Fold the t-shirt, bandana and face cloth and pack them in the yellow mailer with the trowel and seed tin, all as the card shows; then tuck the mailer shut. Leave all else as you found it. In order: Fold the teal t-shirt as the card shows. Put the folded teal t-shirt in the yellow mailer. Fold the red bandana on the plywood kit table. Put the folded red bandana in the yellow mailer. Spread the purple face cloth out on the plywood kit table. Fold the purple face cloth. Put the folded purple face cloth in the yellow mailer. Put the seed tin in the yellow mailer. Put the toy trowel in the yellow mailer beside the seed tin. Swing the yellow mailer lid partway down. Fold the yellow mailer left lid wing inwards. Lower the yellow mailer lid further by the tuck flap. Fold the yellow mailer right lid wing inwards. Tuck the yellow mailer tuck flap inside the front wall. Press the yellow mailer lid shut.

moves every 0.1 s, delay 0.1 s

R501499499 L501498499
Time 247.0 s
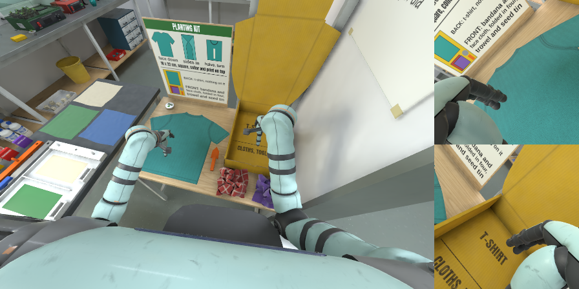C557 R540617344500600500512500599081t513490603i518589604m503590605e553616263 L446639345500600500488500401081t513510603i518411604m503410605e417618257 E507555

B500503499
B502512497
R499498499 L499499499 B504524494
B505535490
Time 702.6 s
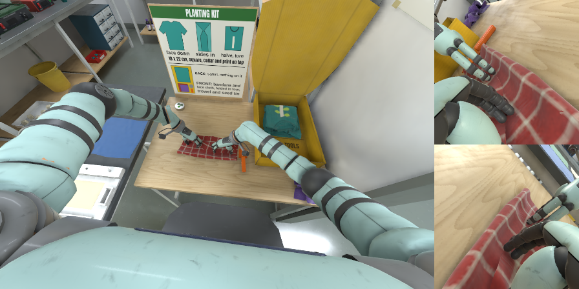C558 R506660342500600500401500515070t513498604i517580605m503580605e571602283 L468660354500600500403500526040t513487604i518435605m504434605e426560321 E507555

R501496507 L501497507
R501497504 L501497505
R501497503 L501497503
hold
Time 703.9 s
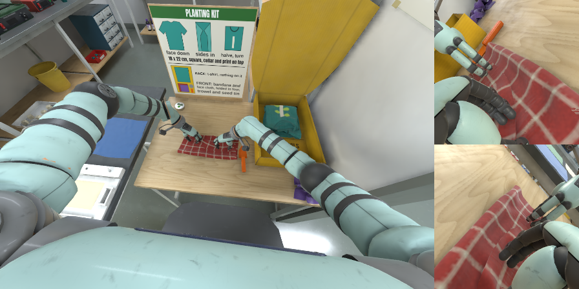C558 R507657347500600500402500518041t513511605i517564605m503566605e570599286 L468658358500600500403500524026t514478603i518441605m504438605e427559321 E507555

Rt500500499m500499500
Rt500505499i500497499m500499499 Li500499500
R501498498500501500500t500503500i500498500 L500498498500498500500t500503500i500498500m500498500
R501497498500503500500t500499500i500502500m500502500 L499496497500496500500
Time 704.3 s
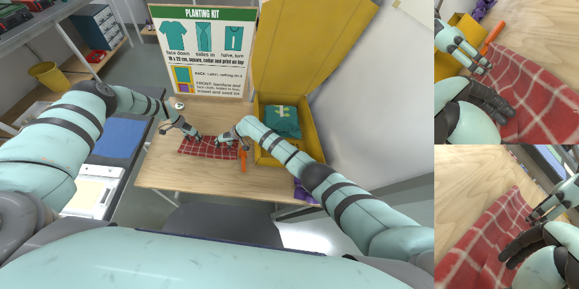C558 R507656347500600500402500519034t513516604i517561605m503563605e571599286 L468657358500600500403500522032t512483605i518438606m504438606e427559321 E507555

R502496498500505500500t500495501i500505501m500504501 L499495497500495500500
R503495497500506500500t500495500i500506500 L498495497500494500500
R503495497500507500500 L498495496500493500500
R502496497500508500500m500501500 L498495496500492500500
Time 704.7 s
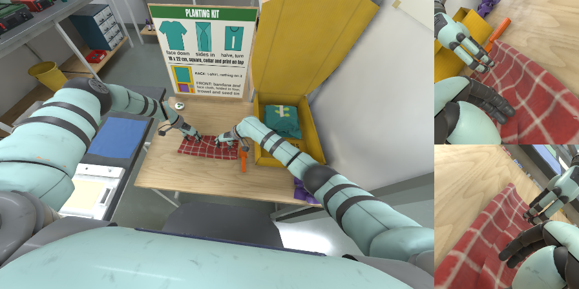C558 R508655346500600500403500525039t513514605i517565605m503565605e573600284 L467656358500600500401500515036t512485604i518437606m504436606e424557321 E507555

R503496496500508500500t500499500 L498495496500491500500
R504495496501509500500 L497495496500490500500
R503495496501510500500 L497494495500489500500
R503495496500511500500 L497494495500488500500
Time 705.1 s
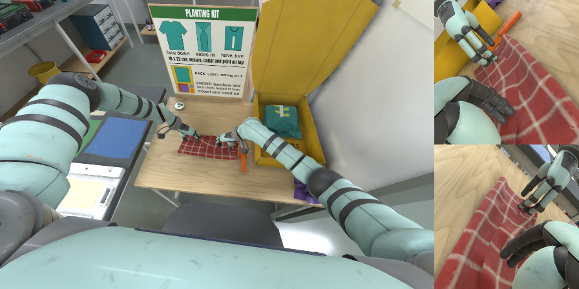C558 R509654345500600500407500538042t513512604i517567605m503566605e576602282 L466654356500600500400500501036t512485604i518437606m504436606e420553320 E507555

R504495496500511500500 L497494495500488500500
R504495496500512500500 L497495495500488500500
R503496496500513500500 L497496495500487500500
R504496496500513500500 L496496495500486500500
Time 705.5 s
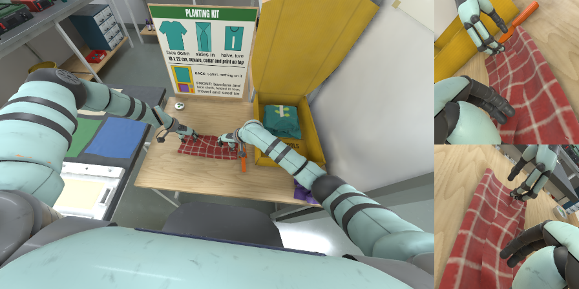C558 R510652344500600500416500554042t513512604i517567605m503566605e579604278 L465652355500600500402500482036t512485604i518437606m504436606e414550319 E507555

R504496496500513500500 L496496494500486500500
R504497495500513500500 L497496494500486500500
R504498495501513500500 L496497495500485501500
R504499496501514500500 L496498496500484500500
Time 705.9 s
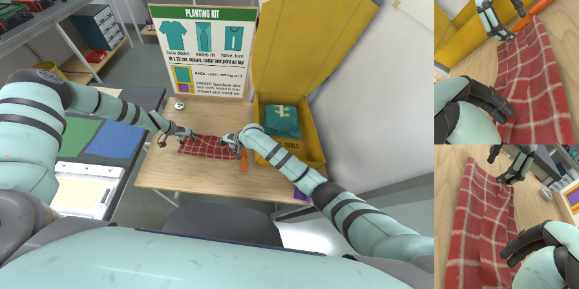C558 R512651343500600500428500570042t513512604i517567605m503566605e579607274 L463651352500600500408500461036t512485604i518437606m504436606e408549316 E507555

R503499496500515500500 L497499495500484500500
R503499495500515500500 L497499495500483500500
R504499495500514500500 L497499495500483500500
R504499495500514500500 L496499495500483500500
